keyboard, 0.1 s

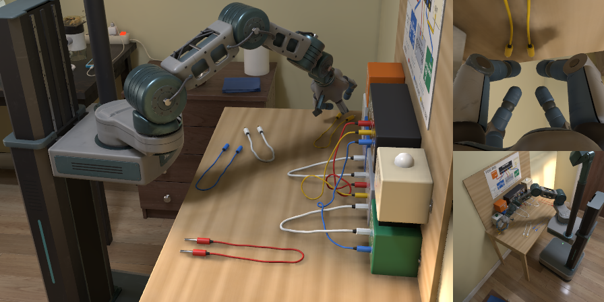R 312 702 1635, 36 70 61, -35 -50 79, 36, tips 0 -27 157, 28 0 157, 0 28 158, -28 0 158. Base. Camera 1551, -2 47 88, 100 5 0

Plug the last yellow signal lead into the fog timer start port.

> d1 f5 w4 x10 thumb 0 -4 3 index 7 0 5 middle 0 9 5 ring -9 0 5
